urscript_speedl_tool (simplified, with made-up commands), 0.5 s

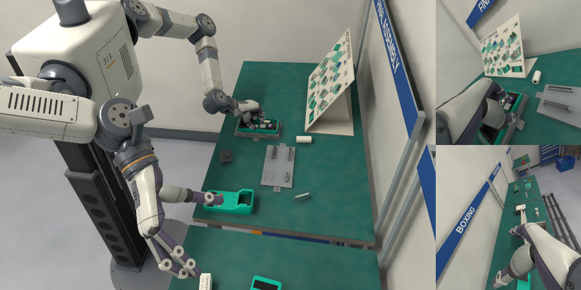R -62 459 299, 81 56 -15, -33 23 -92, 96, tips 15 -12 123, 21 106 124, 4 106 125, -13 107 122, -28 104 102. L 77 872 1054, 32 95 0, -78 27 -56, 11, tips 15 -28 124, 16 -64 125, 6 -44 74, -10 -40 66, -22 -39 60. Camera 961, -6 68 73, 100 9 0

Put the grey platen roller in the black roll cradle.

right: speedl(in_tool([0.000, 0.000, 0.000, 0.00, 0.00, 0.00]), a=5)
right: rq_move(0)
right: set_thumb([0.000, 0.000, 0.000])
right: set_index([0.000, 0.000, 0.000])
right: set_middle([0.000, 0.000, 0.000])
right: set_ring([0.000, 0.000, 0.000])
right: set_little([0.000, 0.000, 0.000])
left: speedl(in_tool([0.096, 0.008, 0.025, -0.03, 0.07, 0.73]), a=5)
left: rq_move(227)
left: set_thumb([0.000, 0.000, 0.000])
left: set_index([0.000, 0.000, 0.000])
left: set_middle([0.000, 0.000, 0.000])
left: set_ring([0.000, 0.000, 0.000])
left: set_little([0.000, 0.000, 0.000])
